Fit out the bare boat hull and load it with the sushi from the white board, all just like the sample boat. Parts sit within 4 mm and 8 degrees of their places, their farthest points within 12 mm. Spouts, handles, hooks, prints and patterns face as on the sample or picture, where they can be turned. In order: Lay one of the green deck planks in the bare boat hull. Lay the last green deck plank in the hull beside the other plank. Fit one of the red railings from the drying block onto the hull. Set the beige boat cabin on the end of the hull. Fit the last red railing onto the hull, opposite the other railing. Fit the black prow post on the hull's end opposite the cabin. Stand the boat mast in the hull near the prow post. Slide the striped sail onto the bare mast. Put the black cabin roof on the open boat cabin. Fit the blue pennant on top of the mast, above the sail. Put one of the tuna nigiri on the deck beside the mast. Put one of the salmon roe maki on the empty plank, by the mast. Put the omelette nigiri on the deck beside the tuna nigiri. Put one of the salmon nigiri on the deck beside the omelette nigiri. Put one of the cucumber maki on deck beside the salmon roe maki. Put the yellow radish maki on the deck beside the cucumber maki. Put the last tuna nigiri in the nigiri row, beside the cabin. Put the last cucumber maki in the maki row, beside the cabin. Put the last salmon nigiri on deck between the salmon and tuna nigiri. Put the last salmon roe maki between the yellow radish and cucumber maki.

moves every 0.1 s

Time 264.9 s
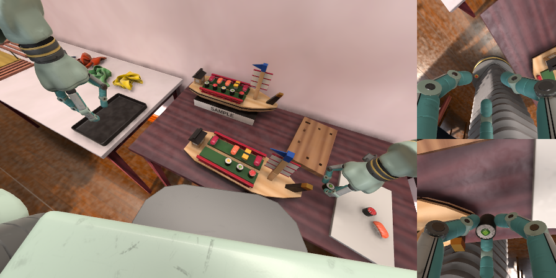C554 R607634298481598505525509404024t500481646i518511646m483510646e647556234 L419579333500600500552500585046t500531646i527484647m473484647e369539287

R455462556
R452462554
R448463551
R445465548500501500500
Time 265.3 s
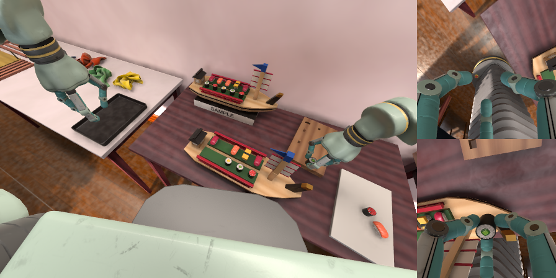C554 R595624314482598505525509404024t500481646i518511646m483510646e643554256 L419579332500600500552500585046t500531646i527484647m473484647e369539287

R440473543e470487569
R435486540
R431500535
R428511530
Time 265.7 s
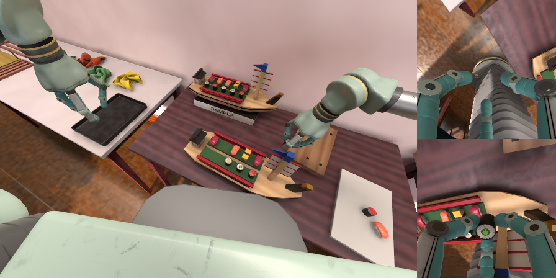C554 R572616330482598504524509403024t500481646i518511646m483510646e633551278 L419579332500600500552500585046t500531646i527484647m473484647e369539286

R426518524
R425521518
R424521514501501500500
R423521510
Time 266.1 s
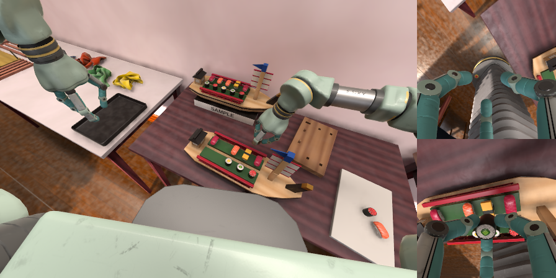C554 R548623338482598504524509403024t500481646i518511646m483510646e617556297 L419579332500600500552500585046t500531646i527484647m473484647e369539286

R422521507
R422521503
R425520501
R430519499
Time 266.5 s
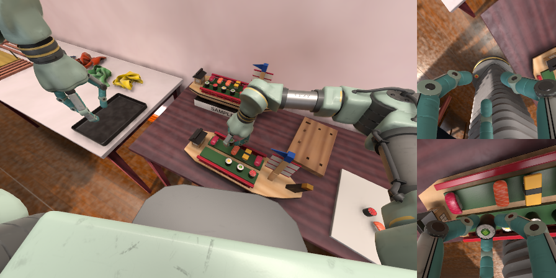C554 R522630340482598505523509403024t500481646i518511646m483510646e597562310 L419579332500600500552500585046t500531646i527484647m473484647e369539286

R440518498
R451518498
R465516497
R477514498
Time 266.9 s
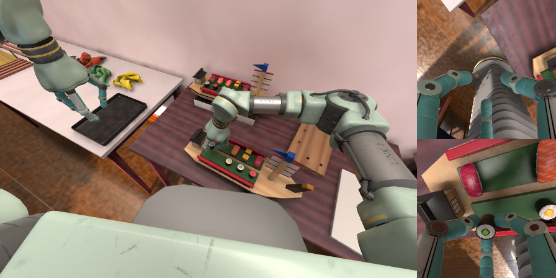C554 R504636340482598505523509403024t500481646i518511646m483510646e582567316 L419579332501600500552500585046t500531646i527484647m473484647e369539286

R487509498t500503499i495496498m504498499
hold
hold
hold
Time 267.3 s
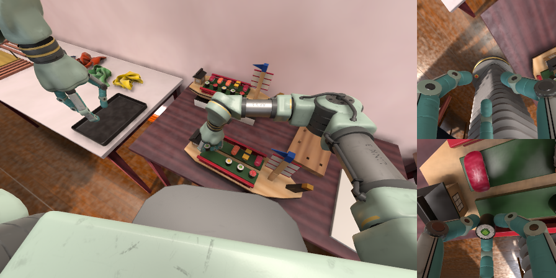C554 R501639340482598505523509403024t500481647i518510646m483511647e578569316 L419579332500600500552500585046t500531646i527484647m473484647e369539286

R501499499
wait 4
R502498498
hold
hold
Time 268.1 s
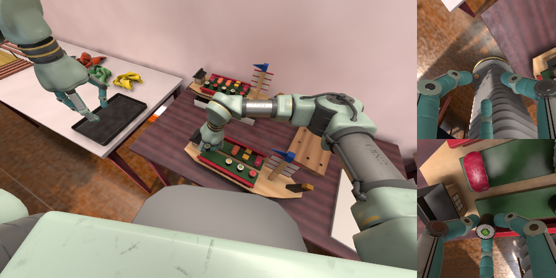C554 R501639340482598505523509403024t500481647i518510646m483511647e578569316 L419579332500600500552500585046t500531646i527484647m473484647e369539286

Ri495498498
hold
hold
R501502499t500503499i496498498
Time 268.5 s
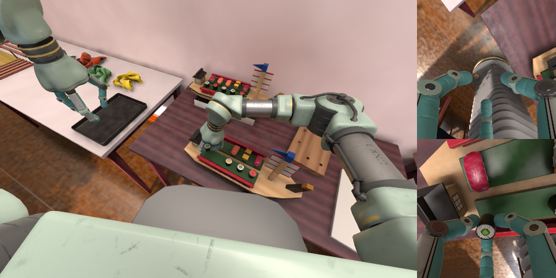C554 R501639340482598505523509403024t500481647i518510646m483511647e578569316 L419579332500600500552500585046t500531646i527484647m473484647e369539286

R501506498t500502499
R501511498i497498499m503498499
R500514498
R500514498
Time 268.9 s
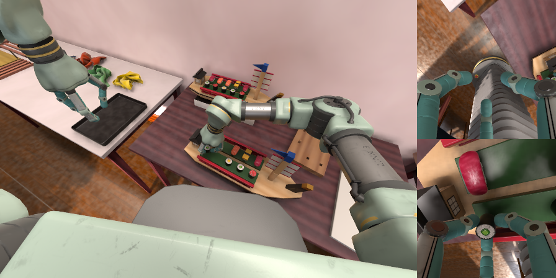C554 R501643339482598505523509403025t500480646i518510647m483511647e578571316 L419579332500600500552500585046t500531646i527484647m473484647e369539286

R500513498
R501509499t500502500
R501506499i497499499
R501503499
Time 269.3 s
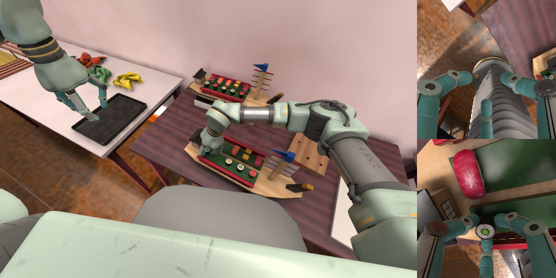C554 R501646339482598505523509403025t500480647i518511647m482511647e578574315 L419579332500600500552500585046t500531646i527484647m473484647e369539286

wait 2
R501499498t500502499i498499499m502499499
Rt500501500i499500500m501500500
R501498498t500499500i501500500m499500500
R501496499t500498500i502501500m498501500
R502491499500501500500t500496500i503502500m497502500
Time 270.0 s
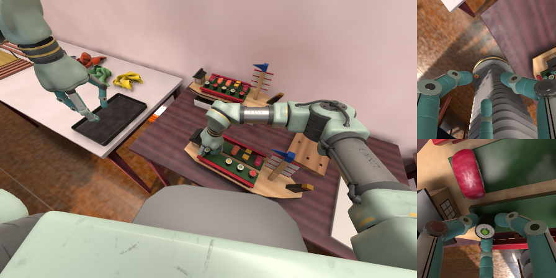C554 R501646339482598505523509403027t500479647i519511647m481511647e578574315 L419579332500600500552500585046t500531646i527484647m473484647e369539286

R503484499500502500500t500496500i504503500m496503500
R510476499500505500500t500495500i503502500m496502500
R519470499500509500500t500497499
R538472500499518500500
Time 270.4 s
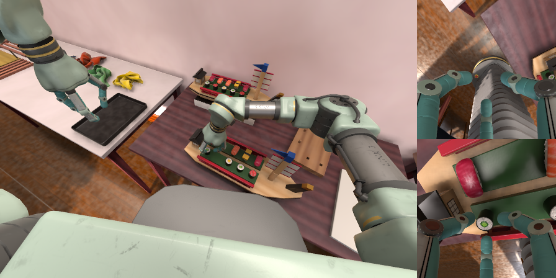C554 R505639339483598506517509402037t500473647i523513647m477513647e581570315 L419579332501600500552500585046t500531646i527484647m473484647e369539286

R556478500499527499500
R571485500498534498500
R579489499498538498500
R582492497497541498500
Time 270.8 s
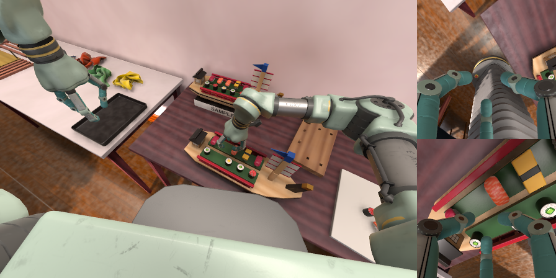C554 R524634340487599510485508401037t500473646i523513647m477513647e597567309 L419579332501600500552500585046t500531646i527484647m473484647e369539286

R583493496497542499500
R582494493497542499500
R583495491497543499500
R582495488496543500500
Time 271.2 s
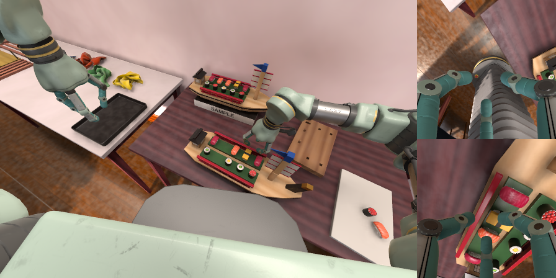C554 R554632338494599511436505423037t500473646i523513647m477513647e616566297 L419579332501600500552500585046t500531646i527484647m473484647e369539286

R582496485496544500500e546496453
R581497480496545501500e543496450
R580498476497545501500e540495447
R579499470497545501500
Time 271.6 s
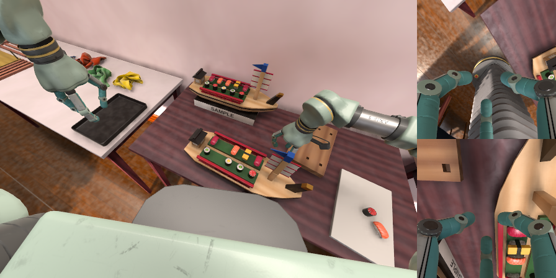C554 R580632332498600509407501464037t500473646i523513647m477513647e631565280 L419579332501600500552500585046t500531646i527484647m473484647e369539286

R577500466497545501500
R574501461497546502500
R572503457497546502500
R569504453498546502500
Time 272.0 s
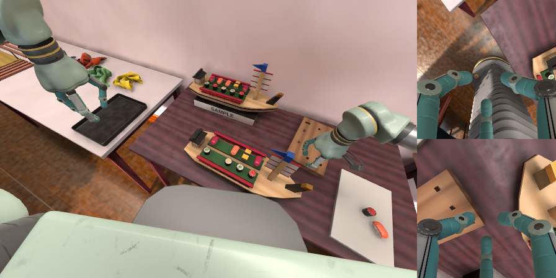C554 R602633321499600507400499509037t500473646i523513647m477513647e642564259 L419579332500600500552500585046t500531646i527484647m473484647e369539286

R566505450499545502500
R562506445499544503500
R560507442499543503500
R557508440500543503500
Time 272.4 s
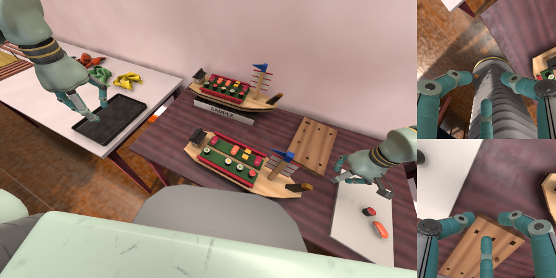C554 R623635304499600506417496556037t500473646i523513647m477513647e647560236 L419579332500600500552500585046t500531646i527484647m473484647e368539287

R555509438500542503500
R553509436500542503500
R551509435501541503500e494475443
R549509435501540502500e491478447
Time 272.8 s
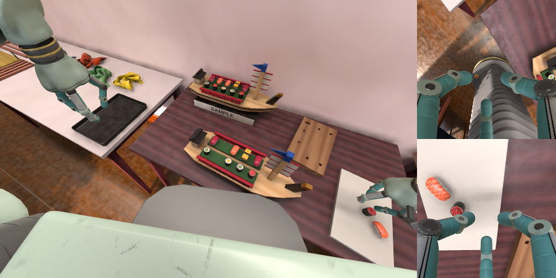C554 R643639282499600506458494591037t500473646i523513647m477513647e646552216 L419579333500600500552500585046t500531646i527484647m473484647e368539287

R545510438502538502500
R538514446501532502500
R529517457501525501500
R519517472500516501500
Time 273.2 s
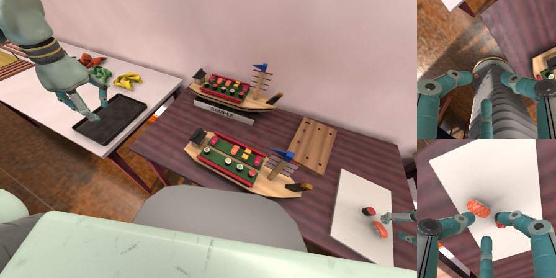C554 R655644265499600508493492599037t500473646i523513647m477513647e643547203 L419579333500600500552500585046t500531646i527484647m473484647e369539287

R511514483500509500500
R505509492500504500500
hold
hold
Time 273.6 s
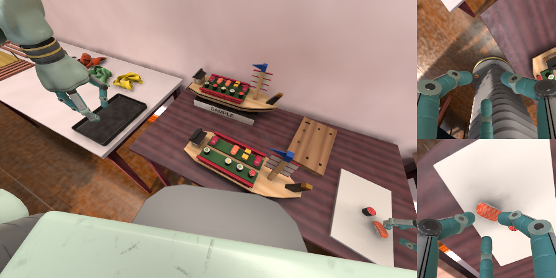C554 R657647262500600508498492600037t500473646i523513647m477513647e643547202 L419579333500600500552500585046t500531646i527484647m473484647e369539287

hold
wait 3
R498499500
hold
hold
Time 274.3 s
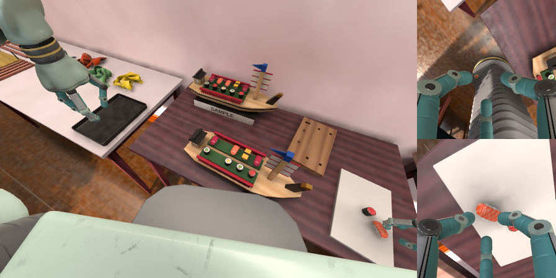C554 R657647262500600508498492600037t500473646i523513647m477513647e643547202 L419579333500600500552500585046t500531646i527484647m473484647e369539287

hold
R499503499t500499500i502501500m499501500
R499508499
R499514499500501500500
R499518499
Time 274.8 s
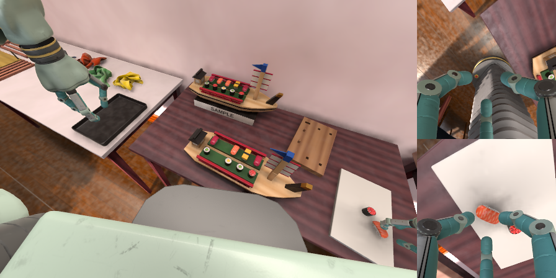C554 R657650262500600508498492600040t500472646i524514647m476514647e643547203 L419579333500600500552500585046t500531646i527484647m473484647e369539287

R499521499
R500522499501501499500
R500519500
R500515499
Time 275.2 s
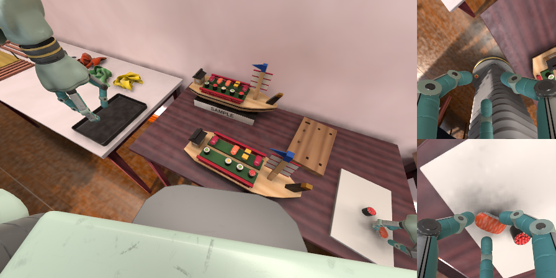C554 R657656262500600509500491600040t500472646i524514647m476514647e644550207 L419579333500600500552500585046t500531646i527484647m473484647e369539287

R499509499
hold
hold
hold
Rt500504500i496498500m504497500
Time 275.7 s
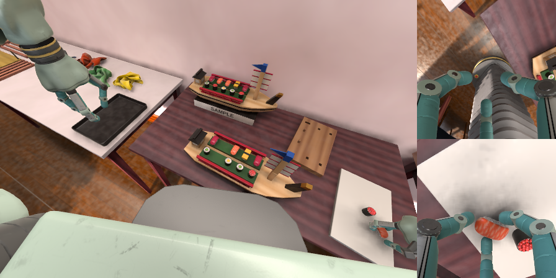C554 R657659262500600509500491600040t500472646i525514647m476514647e645551208 L419579333500600500552500585046t500531646i527484647m473484647e369539287

Rt500505500i496497500m505497500
Ri496497500
Rt500505500i495497500m505497500
Rt500504500i495497500m505497500
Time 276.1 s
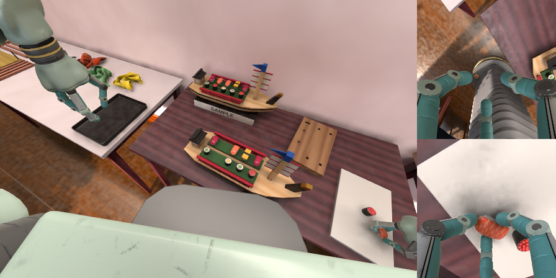C554 R657659262500600509500491600030t500478646i521512647m480511647e645551208 L419579333500600500552500585046t500531646i527484647m473484647e369539287

Rt500504500i499500499m501499499
Rt500501499i496498498m504498498
Rt500503498i495497497m506497497
hold
